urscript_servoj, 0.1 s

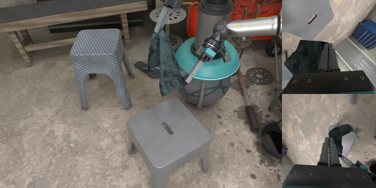R joints 90 18 -101 116 61 -95 21, 398 -20 711, 44 -18 -88, -87 17 -47, 2. L joints 18 49 -68 116 -17 -58 35, 405 139 546, 79 -7 -61, 50 66 56, 2. Torso joints 21. Camera 962 473 1158, -45 -51 -73, -69 72 -8
servoj([1.5787, 0.3227, -1.7605, 2.0195, 1.0686, -1.6504, 0.3645]) # right
rq_move(249) # right
servoj([0.3228, 0.8479, -1.1815, 2.0211, -0.3050, -1.0080, 0.6112]) # left
rq_move(249) # left
set_torso([0.021])

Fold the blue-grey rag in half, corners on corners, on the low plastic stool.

servoj([1.5372, 0.3053, -1.7730, 2.0783, 1.0137, -1.6450, 0.4529]) # right
rq_move(255) # right
servoj([0.3828, 0.9811, -1.2132, 2.0769, -0.1599, -0.9616, 0.4567]) # left
rq_move(255) # left
